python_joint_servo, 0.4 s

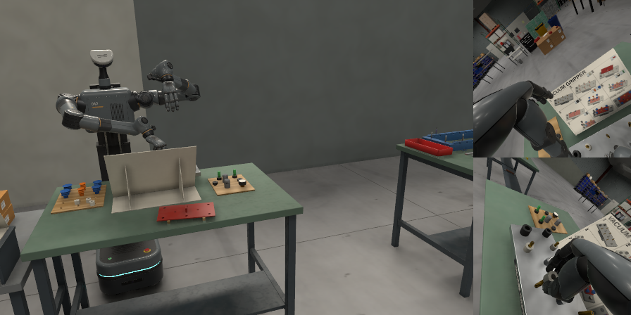R joints 83 11 -94 107 36 -67 88, 374 247 130, 0 0 -100, 77 64 0, 16, tips 17 30 123, 25 61 124, 6 62 124, -14 43 57. L joints 18 92 15 133 86 -88 48, 476 299 426, 0 0 -100, -100 0 0, 96, tips 17 13 122, 29 -106 123, 6 -107 125, -18 -107 121. Torso joints 704. Base. Camera 2308 21 692, -90 32 -29, 34 94 -4
right.servo_j([1.454, 0.196, -1.642, 1.867, 0.634, -1.171, 1.543])
right.gripper.move(0.016)
right.move_thumb(0.017, 0.030, 0.123)
right.move_index(0.025, 0.061, 0.124)
right.move_middle(0.006, 0.062, 0.124)
right.move_ring(-0.014, 0.043, 0.057)
left.servo_j([0.314, 1.598, 0.269, 2.318, 1.507, -1.529, 0.839])
left.gripper.move(0.096)
left.move_thumb(0.017, 0.013, 0.122)
left.move_index(0.029, -0.106, 0.123)
left.move_middle(0.006, -0.107, 0.125)
left.move_ring(-0.018, -0.107, 0.121)
torso.move(0.704)
base.move(0.000, 0.000, 0.000)

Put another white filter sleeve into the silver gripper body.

right.servo_j([1.447, 0.191, -1.649, 1.863, 0.624, -1.170, 1.549])
right.gripper.move(0.001)
right.move_thumb(0.018, 0.040, 0.121)
right.move_index(0.025, 0.057, 0.123)
right.move_middle(0.006, 0.057, 0.123)
right.move_ring(-0.013, 0.043, 0.056)
